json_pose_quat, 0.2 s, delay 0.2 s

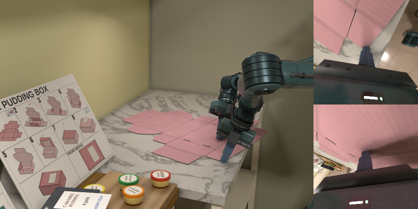R 458 -15 18, 2 57 -82, -70 -58 -42, 0. L 403 167 14, 32 -1 -95, -95 0 -32, 0. Base. Camera 190 1359 549, 34 -90 -29, -93 -36 1
{"right": {"position": [0.458, -0.015, 0.018], "rotation": [0.280, -0.882, 0.365, 0.102], "gripper": 0.000}, "left": {"position": [0.403, 0.167, 0.014], "rotation": [0.112, -0.697, 0.698, -0.120], "gripper": 0.000}, "base": [0.000, 0.000, 0.000]}

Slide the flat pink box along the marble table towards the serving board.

{"right": {"position": [0.442, -0.001, 0.010], "rotation": [0.280, -0.881, 0.364, 0.112]}, "left": {"position": [0.375, 0.173, 0.008], "rotation": [0.108, -0.699, 0.698, -0.109]}}
